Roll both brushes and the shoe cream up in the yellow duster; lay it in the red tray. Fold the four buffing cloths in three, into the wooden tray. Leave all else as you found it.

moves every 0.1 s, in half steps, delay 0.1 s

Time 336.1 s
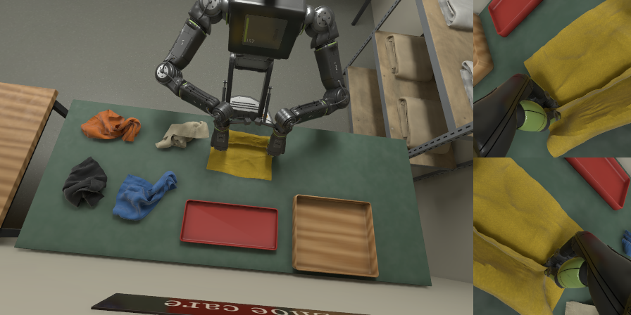C570 R507746354503595531490531405000t514546623i519553626m504550626r487549622l472551609e448700411 L561748349503595531509469594000t516457624i524447626m504448625r487451622l472449610e629704393

R498496497t501477502i502514500m500514500r500516500l500513500 L501494497t499520501i498483500m500486500r500482501l501483499
R501494497t501476502i501515499m500517500 L501494497t499520502i498486499m500487501r500491500l501489499
R501492497t500490501i500509500m500508500r501503498l501505499 L499494498500500500500t500508501i499494500m500494501r501496499
R501488497t500499500i500502500m500503500 L499490498t500501500i499500499
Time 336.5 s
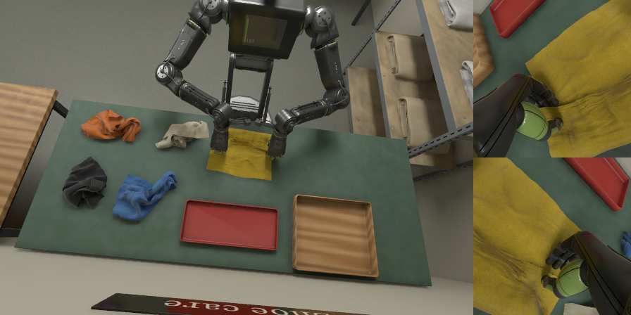C570 R506745353503595531490531405029t515524624i521568625m504568625r487567622l472566610e449700410 L561747348503595531509468594028t515475624i521431625m504432625r487432622l472431609e629704392

R502484496 L499484496
R500478493 L498478494i500501500
R499474491t500501500 L499474491
R500472490 L498472490
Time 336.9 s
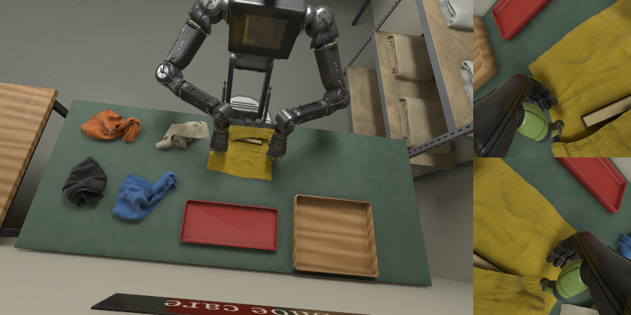C570 R506742351503595531490531405028t515525624i521568626m504568626r488568621l472570609e449698409 L561744347503595531509468594028t515474624i521432625m504432625r488431621l472430609e628702391

R500472490 L499472491
R498482494 L501482494
hold
L499498503
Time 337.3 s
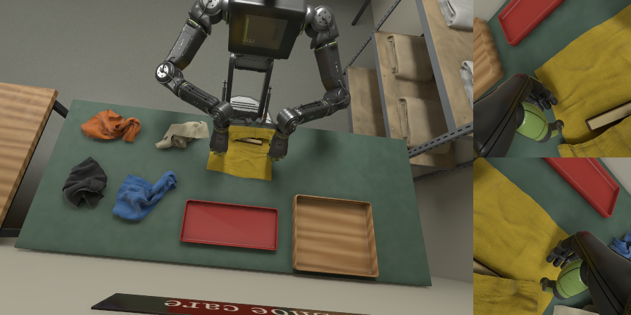C570 R506738349503595531490531405028t515525624i521568626m504568626r488568621l472570609e450696408 L561739345503595531509468594028t515474624i521432625m504432625r488431621l472430609e627700390

hold
hold
hold
hold
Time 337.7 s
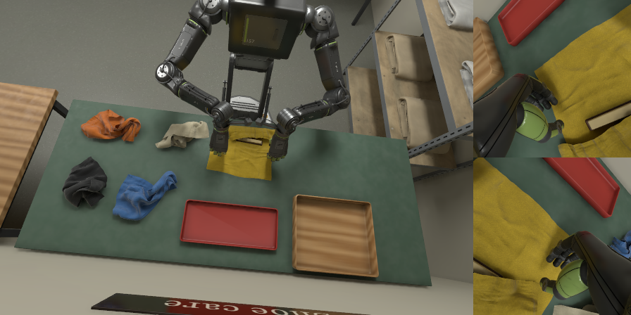C570 R506738349503595531490531405028t515525624i521568626m504568626r488568621l472570609e450696408 L560739345503595531509468594028t515474624i521432625m504432625r488431621l472430609e627700390

hold
R500496493496500501500t500489500i500511500m500511500r500512500l500511500 L499498491496500501500t500513500i500488500m500488500r500488500l500487500
R497496482490498500500t500477500i500523500m500518501r500519501l499522499 L495498479491502501500t500524500i500476500m500482501r500477501l500480500
R495498479487498502500t500470500i500530500m500525501r500529501l498527495 L495498475487502502500t500529501i500469500m500474501r500476501l500475496
R494500480487498502500t500476500m500522500l500519494 L495500475487502502500t500523500m500478500r500482500l501484496
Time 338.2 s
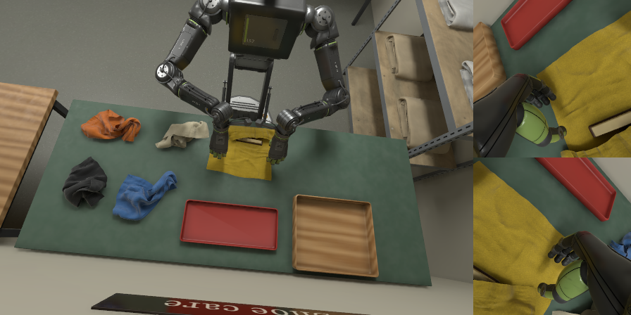C570 R505738345502597525491525404067t515506625i521590627m504585627r488587623l471592608e450696408 L560739340503597526510474596068t515495625i521410626m504414626r488411622l472410609e626700389

R496500483486498500500i500511499m500516499r500514499l501509496 L493500476487502502500m500484499r500487499l500490496
R497502482486498500500i500503499r500506499 L493500476486502500500l500493497
R497502482487498502500 L494502477484502501500
R496502483487498502500 L494502477485502503500l500498499
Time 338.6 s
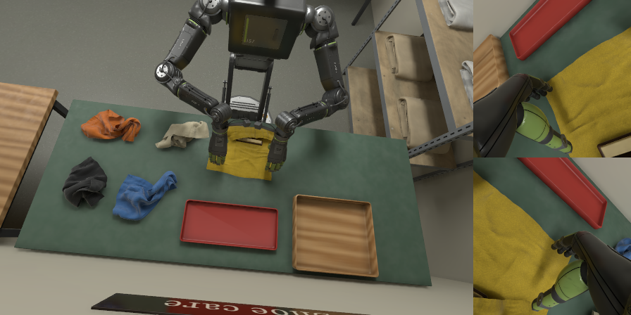C570 R505738341501599515492515401094t515492624i521601625m504601626r488601622l472600604e449697409 L558740334502599515512485598094t515508624i521399625m504399625r488399622l472400605e626701389

R496504483486498500500 L494504477487502502500e497498499
R497506485487498499500 L492506478488502501500e496498498
R495510486488498501500 L494510477490502502500
R495514489490498502500 L494514480490502502500
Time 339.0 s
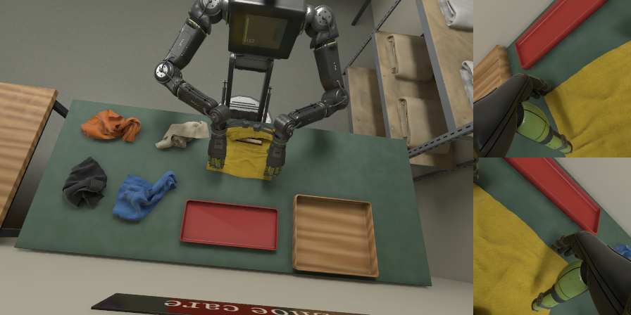C570 R504740336500600505494505400094t515492624i521601625m504601626r488602622l472601604e448699410 L557742328501600507514493599094t515508624i521399625m504399625r488398622l472399604e625701389

R496516491488498501500 L494516485488500501500
R497520492488498501500 L496520488488500501500
R499524498 L498522494492502503500
R500524500 L499524498
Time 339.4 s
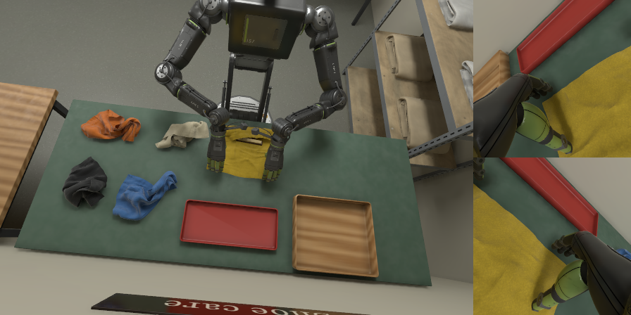C570 R503745334500600498495498400094t515492624i521601625m504601626r488602622l472601604e448701412 L555747325500600499515501599094t515508624i521399625m504399625r488398622l472399604e625704391

R501520502 L501522502
R501514502 L499514503
R501506502
hold
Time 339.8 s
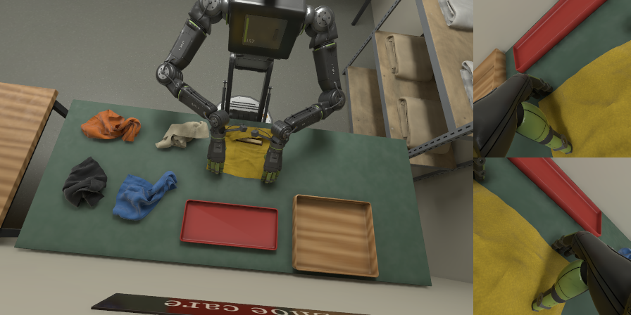C570 R503748334500600498495498400094t515492624i521601625m504601625r488602622l472601604e448703413 L555751325500600499515501599094t515508624i521399625m504399625r488398622l472399604e624705391

hold
R501502504t500505500i500494500m500495500r500495500l500496502 L499500503t500496500i500505500m500505500r500505500l500504502
R500502507500500500500 L501502504
R501502509t500505500i500495500l500496502 L502502506t500495500i500504500m500505500r500505500
R500502507t500506500i500495500m500495500r500495500l500496502 L503500508t500495500i500504500m500505500r500505500l500503502
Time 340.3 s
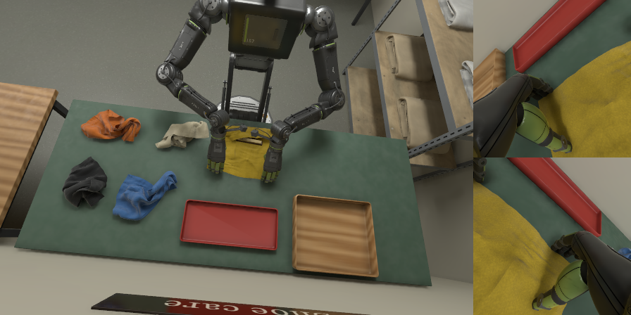C570 R503748334500600498495498400087t515495624i521595625m504598625r488597622l472597606e448703413 L555751325500600499515501599088t515506624i521404626m504403625r488403621l472402606e624706392

R500502507500500500500t500506500i500495500m500495500r500495500l500496502 L503500508497500499500t500494500i500504500m500505500r500505500l500503501
R500502507t500507500i500495500m500495500r500495500l500496502 L502500506t500494500i500504500m500505500r500505500l500504502
R500502507t500507500i500495500m500495500r500495500l500496502 L502500506t500493500i500504500m500505500r500505500l500506502
R500502507t500508500i500495500m500495500r500495500l500495501 L502502506t500493500i500504500m500505500r500505500l500506501
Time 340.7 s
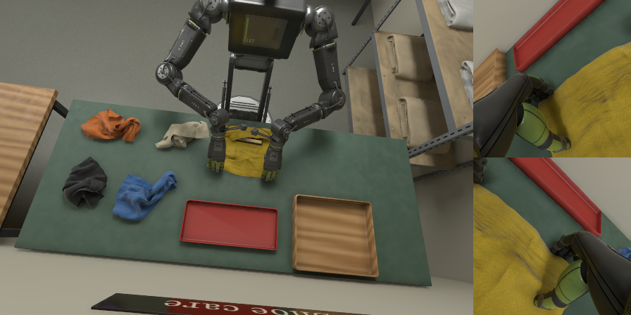C570 R503748335500600497496497400077t515499624i521590625m504593625r488592622l472592608e448703414 L555751327500600498515502599078t515501624i521408626m504408625r488408621l473408608e625706392

R500502507497502499500t500508501i500495500m500495500r500495500l500495501 L502502506t500493501i500504500m500505500r500505500l500506501
R500502507t501508501i500495500m500495500r500495500l500494500 L502502506t501492501i500504500m500505500r500505500l500505500
R500504507i500495500m500495500r500495500l500494500 L502502506497498499500i500504500m500505500r500505500l500504500
R500504507i500495500m500495500r500495500l500495500 L502502506i500504500m500505500r500505500l500504500
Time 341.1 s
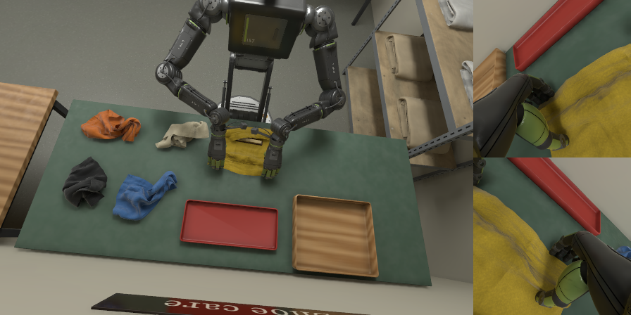C570 R503748337500600497495497400066t514505624i521584625m504587625r488586622l473585609e447703414 L555751328500600498515502599068t514496624i521413626m504414625r488415621l473416609e625706392

R500504507498500501500t501505500i500495500m500495500r500495500l500495500e495496503 L502502506i500504500m500505500r500505500l500504500
R500506507t501505500i500495500m500495500r500495500l500495500 L503504505498500501500t501496500i500504500m500505500r500505500l500504500
R501506509t501505500i500495500m500495500r500495500l500495500 L502504506t501496500i500504500m500505500r500505500l500504500
R500506510t501501500i500495500m500495500r500495500l500495500 L503504508t501496500i500505500m500505500r500505500l500504500
